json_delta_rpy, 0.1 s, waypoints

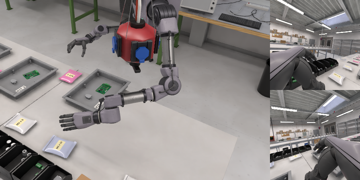R 441 -209 210, 41 71 -57, 89 -17 42, 74, tips 15 2 125, 25 91 126, 5 91 125, -15 92 122, -37 91 108. L 561 388 210, 55 -61 -57, -84 -36 -41, 74, tips 15 -2 124, 25 -91 125, 5 -92 125, -15 -92 122, -37 -91 108. Base. Camera 580 1311 1135, -28 -72 -64, -95 31 6

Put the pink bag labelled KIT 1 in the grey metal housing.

{"right": {"position": {"x": 0.0, "y": 0.0, "z": -20.8}, "rotation": {"roll": 0.1, "pitch": -0.2, "yaw": 0.0}, "thumb": {"thumb_x": 0.1, "thumb_y": -0.4, "thumb_z": -0.6}, "index": {"index_x": 0.0, "index_y": 0.8, "index_z": 0.3}, "middle": {"middle_x": 0.0, "middle_y": -1.2, "middle_z": 0.0}, "ring": {"ring_x": -0.3, "ring_y": -0.2, "ring_z": 0.0}, "little": {"little_x": 0.1, "little_y": 0.0, "little_z": 0.2}}, "left": {"position": {"x": 0.0, "y": 0.0, "z": -20.8}, "rotation": {"roll": 0.6, "pitch": 0.4, "yaw": -0.3}, "grip": 0.76, "thumb": {"thumb_x": 0.2, "thumb_y": -0.1, "thumb_z": -0.2}, "index": {"index_x": 0.0, "index_y": 0.1, "index_z": -0.7}, "middle": {"middle_x": 0.0, "middle_y": -0.2, "middle_z": 0.0}, "ring": {"ring_x": -0.3, "ring_y": 0.2, "ring_z": 0.0}, "little": {"little_x": 0.1, "little_y": -0.1, "little_z": 0.2}}, "base": {"forward": 0.2, "left": -0.2, "turn_left": 0.0}}
